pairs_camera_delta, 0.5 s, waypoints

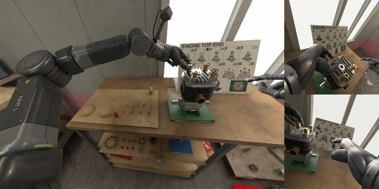R 376 9 308, -25 35 90, 27 -87 42, 0, tips 33 78 94, 29 110 121, 5 40 64, -10 38 59, -22 37 55. L 189 -120 391, 76 64 8, -43 60 -67, 16, tips 15 -25 124, 15 -69 125, 6 -43 74, -10 -40 66, -21 -39 60. Base. Head 25 30. Camera 411, -8 -77 -64

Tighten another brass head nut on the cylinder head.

R: position x=+1 y=+0 z=+1 rotation rx=-0.1 ry=+0.0 rz=+0.1 thumb thumb_x=+0 thumb_y=+1 thumb_z=+0 index index_x=+0 index_y=+0 index_z=+0 middle middle_x=+0 middle_y=+0 middle_z=+0 ring ring_x=+0 ring_y=-1 ring_z=+0 little little_x=+0 little_y=+0 little_z=+0 | L: position x=+5 y=+4 z=-2 rotation rx=-2.5 ry=-29.5 rz=-21.0 thumb thumb_x=+0 thumb_y=+0 thumb_z=+0 index index_x=+0 index_y=+0 index_z=+0 middle middle_x=+0 middle_y=+0 middle_z=+0 ring ring_x=+0 ring_y=+0 ring_z=+0 little little_x=+0 little_y=+0 little_z=+0 | base forward=+0 left=+0 turn_left=+0.0 | head pan=-0.1 tilt=+0.0
